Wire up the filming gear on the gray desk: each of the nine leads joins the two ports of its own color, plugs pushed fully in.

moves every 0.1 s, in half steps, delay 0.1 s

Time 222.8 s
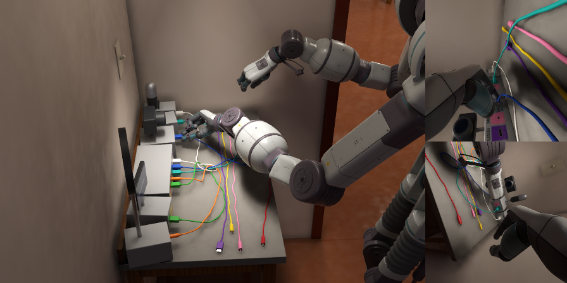C535 R526736678476582552410501457008t521538653i524578655m508554593e668726657 L464761635416554499511515402003t522459653i524425655m509446592e563719509

R492506491499506497500 L504498501t499502500i499498500
R489506488499506497500 L506496502
R486508485498506499500 L513498500t500499500i500501500
R485512483498508499500 L519496500
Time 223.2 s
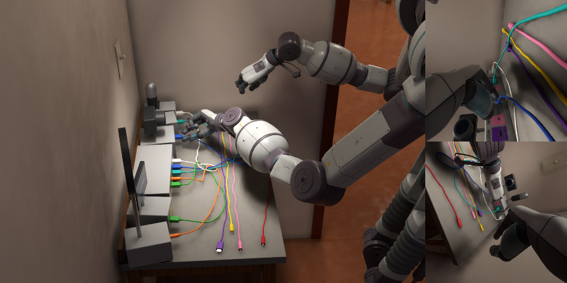C535 R525738676479583552408501460008t521538653i524578655m508554593e665728654 L465761635416553499511515402008t521462653i523422655m509446592e563720509

R483512480498510499500 L518490502
R483512480498510499500 L516486501
R483512482498510499500 L519482493501498498500
R483512482498510499500 L525478481501494498500
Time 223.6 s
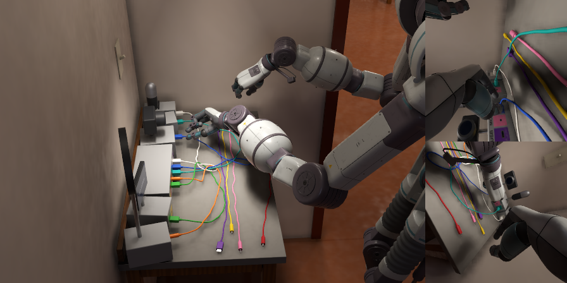C535 R521740672483584552406501467008t521538653i524578655m508554593e660731649 L470759635416554499511515402006t521461653i523422655m509446592e565721508

R483510480500508500500 L530474453501484496500
R486512479499508502500 L534476427502476494500
R487510481501508504500 L537476409502470494500
R487508481501508504500 L535476402501466496500e552534455
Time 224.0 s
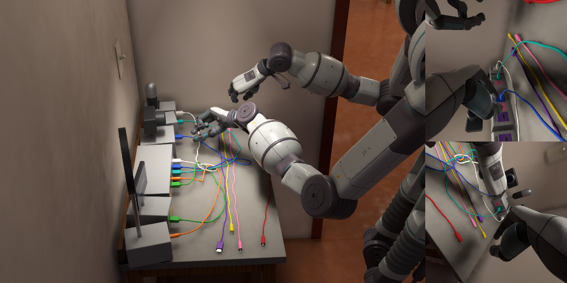C535 R518743669486584552404500473008t521538653i524578655m508554593e656734643 L476754623418557489524516404006t521461653i523423655m509446592e570725501

R485508483503508505500 L532480399502466494500e551530459
R485510483503510505500 L526484397502466494500e549526463
R485510483503510505500 L524484396502464494500e550524468
R485510481503508505500 L522486396504464495500e549522471
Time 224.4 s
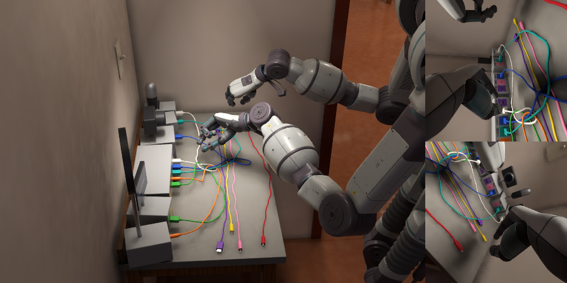C535 R515745665486583554402497480008t521538653i524578655m508554593e654736636 L483750601426561472546516413006t521461653i523423655m509446592e580732491

R489510482503508505500 L522488396504464495500e549520471
R488510484503508505500 L523490394501464496500e548516473
R488510486505506506500 L527494395503464497500e548516473
R490510484504506508500 L529500396503464497500e548514473
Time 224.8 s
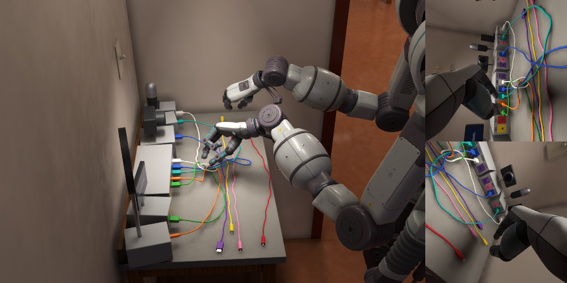C535 R512747661487582556401494486008t521538653i524578655m508554593e652739629 L489748578437565457567517428006t521461653i523423655m509446592e591736484

R492512485504506508500 L529504394503464497500e548514473
R490508486504506508500 L527500393503464497500e546510473
R490512486505508506500e498506474 L527504395506464495500e548510473
R488508486505508506500e498504485 L527506395505464497500e546508475
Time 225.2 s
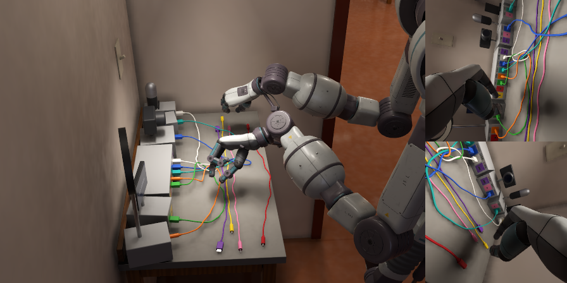C535 R510749659485580559401489490008t521538653i524578655m508554593e651741622 L496748555451568446583517447006t521461653i523423655m509446592e601739476

R491508489505506506500e501500498 L527510393503464497500e546506473
R492506491505504506500e504498508 L527510393505464497500e546504473
R495506494e503498511 L529510396504466499500e544502472
R496508492501502503500e503498511 L529514394504466499500e545502470
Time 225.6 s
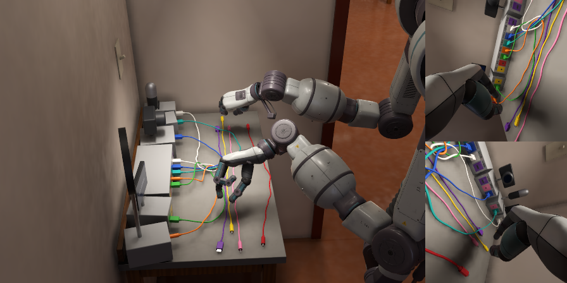C535 R508750656485577562401485494008t521538653i524578655m508554593e651741621 L502750532468572439594517471006t521461653i523423655m509446592e611740470

R496506492503504503500e502498513 L527514393504466499500e544500472
R494504494503504503500e501498511 L524514396504466499500e541498475
R494506494501504503500 L523512415504472499500e534498479
R495506494501502503500 L515508438502480501500
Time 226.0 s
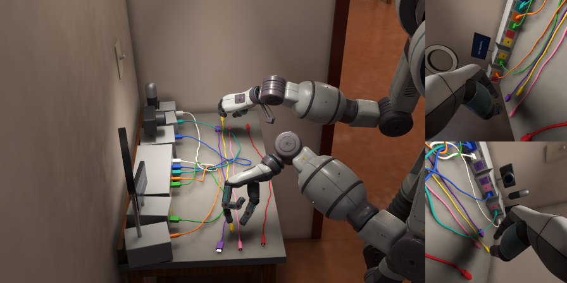C535 R507752655485576563401484496008t521538653i524578655m508554593e652740623 L509753510483575437598518494006t521461653i523423655m509446592e621740463

R497506495501502503500 L508504467500488500500
hold
R500500500
hold
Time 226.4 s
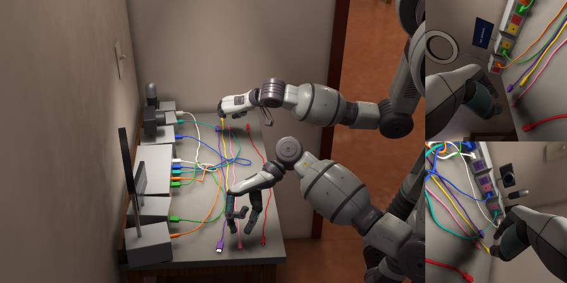C535 R506753654485575564402482497008t521538653i524578655m508554593e651741621 L510754504487576436598518501006t521461653i523423655m509446592e624740461

hold
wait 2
R500498500
hold
hold
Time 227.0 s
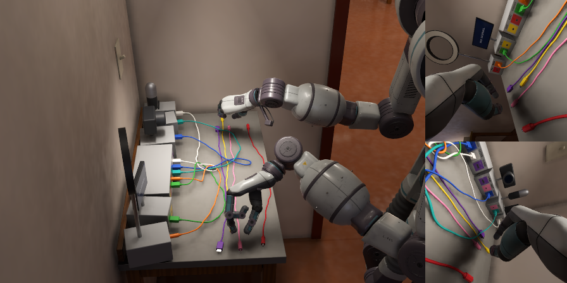C535 R506752654485575564402482497008t521538653i524578655m508554593e651741621 L510754504487576436598518501006t521461653i523423655m509446592e624740461

hold
R499514497510500501500t500501500 L499514504490498499500
R499528497521502500500e507504483 L496526507479496500500
R499544496529504501500e509502490 L495540509471494499500
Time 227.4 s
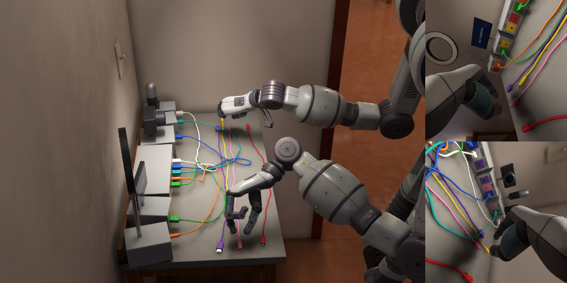C535 R506755654485571569402482497007t521539653i524578655m508554593e652741620 L510756504488571430598518502006t521461653i523423655m509446592e623740463

R499548497533506502500i500499500e508500502 L494544511466494500500
R499550496531504501500e505500497 L495544509469494499500
R501546496525504500500e502504486 L498542508475496499500
R501530496515504500500e499502491 L497528503485498500500
